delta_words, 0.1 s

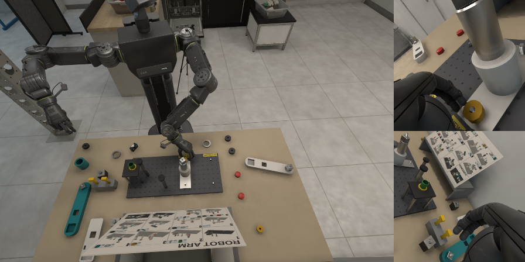R -570 610 475, 0 100 0, 54 0 -84, 40, tips 12 13 104, 20 65 105, 6 65 105, -8 34 55, -18 33 50. L -87 875 456, -5 98 -17, -95 0 30, 32, tips 12 -17 104, 20 -61 105, 5 -61 105, -9 -33 55, -18 -33 50. Base. Camera 899, -2 81 59, 100 3 0

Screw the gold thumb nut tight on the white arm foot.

R left 1t500500500i500499500r500500499l500500500 L left 16 down 1 near 9 tipaway 0 close 2t500499500i500501500m500501500r500500500l500500500 B500500501
